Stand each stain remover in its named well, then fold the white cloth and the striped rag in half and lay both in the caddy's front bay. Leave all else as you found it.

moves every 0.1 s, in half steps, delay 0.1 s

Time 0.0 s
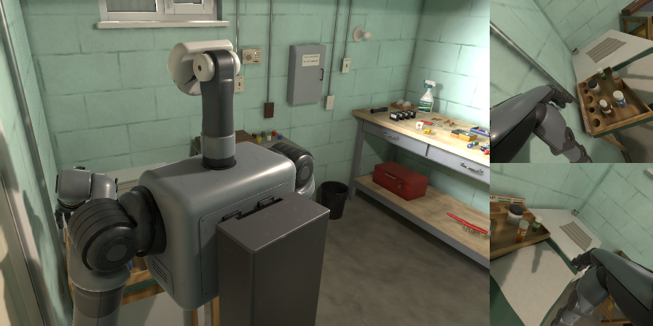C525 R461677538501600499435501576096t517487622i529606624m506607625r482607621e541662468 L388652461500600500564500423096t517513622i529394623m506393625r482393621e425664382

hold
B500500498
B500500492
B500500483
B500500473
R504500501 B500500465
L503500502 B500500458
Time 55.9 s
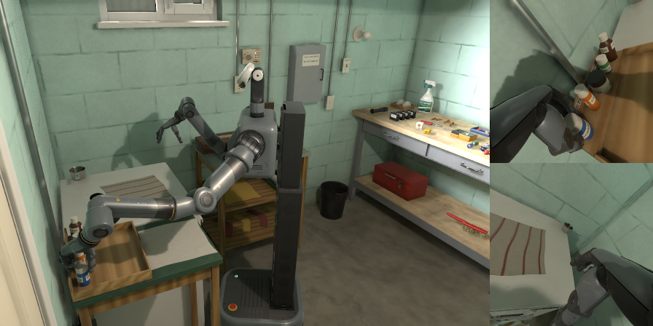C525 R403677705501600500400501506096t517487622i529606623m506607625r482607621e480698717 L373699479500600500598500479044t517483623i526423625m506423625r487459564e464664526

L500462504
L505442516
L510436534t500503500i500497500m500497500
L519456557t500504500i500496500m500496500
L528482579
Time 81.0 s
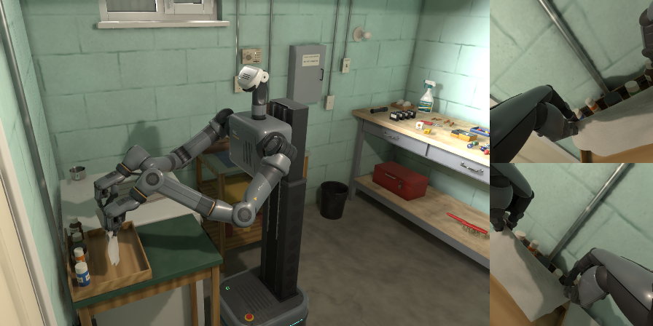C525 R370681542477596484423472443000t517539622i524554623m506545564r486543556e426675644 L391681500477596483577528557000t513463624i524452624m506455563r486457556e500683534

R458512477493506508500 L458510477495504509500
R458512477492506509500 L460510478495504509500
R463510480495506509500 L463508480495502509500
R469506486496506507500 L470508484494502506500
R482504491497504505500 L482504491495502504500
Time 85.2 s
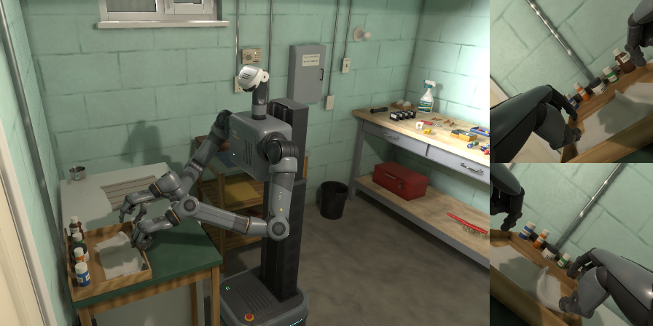C525 R390701551459588475425452454027t517517623i526576625m506544575r487540567e440696660 L411700510458588476576548544008t517471623i525437625m506456575r487460567e533701541

R510480506505500491500 L509480505506504490500
R503490502502500497500 L503490502
hold
hold
R492500521502500497500 L496502495498498499500t500499500i500501500
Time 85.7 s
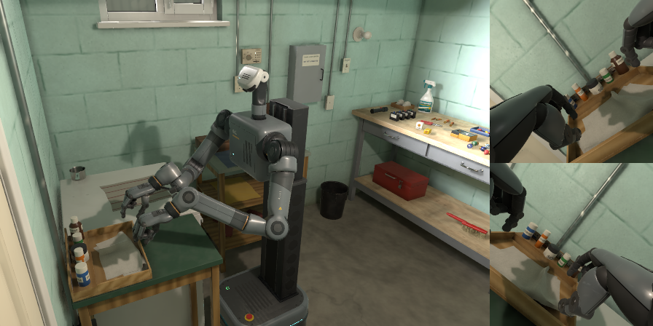C525 R392697552465591479422459452029t517515623i526577625m506544575r487540567e439695658 L413696511465592481581540543008t517471623i525437625m506456575r487460567e531699536

R483500548503500495500 L492504490497498498500
R474502573505498491500 L488506488494498499500t500495499i499505499m500500499r500500499
R469502591509498489500e491500569 L486508485490498497500t499500500i500499500m500500501r500499500
R466500599509498489500 L487508483491498495500t500497499i500503499m500500499r500500499
R466500599507496488500 L486510480491498495500t500500501i500499501m500500501r500500501
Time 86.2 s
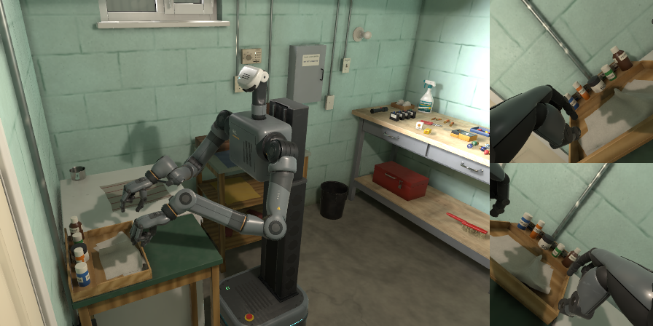C525 R387697567471594482420466450029t517515623i526577625m506544575r487540567e438696669 L411697508467591476581541542004t517468623i525440624m506456574r487460566e529698536

R466502599507496488500 L486510480491498495500t500499500i500501500m500500499
R466500599509498489500 L486508480490498497500t501495499i500505499m500500498r500500499
R464500598509498489500 L486508480490498497500t500500501i500500501m500500501r500500501
R465500596510498487500 L486510480491498495500t500501501i500499501m500500501r500500501
R466500599510498487500e501478564 L485510482491498495500i500497501r500500501
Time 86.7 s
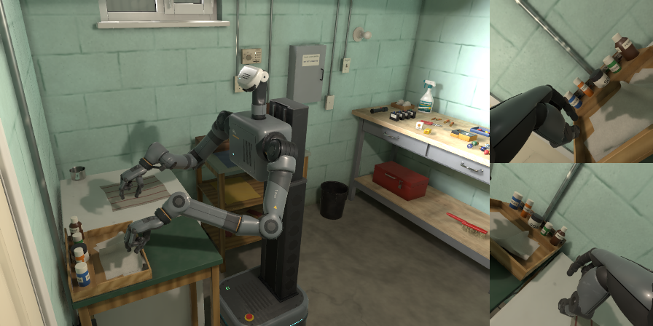C525 R378697594482598489419479446029t517515623i526577625m506544575r487540567e439694688 L407700502471590468582540541000t517465623i524442624m506456574r487460566e525696534

R466502599509498489500 L485510482490498497500t500501500
R466502599507498488500 L487508483490498497500
R466502599507498488500 L488510481491498495500
R466502594508498491500 L488512481493498496500
R469504591507498492500 L490516485495498497500
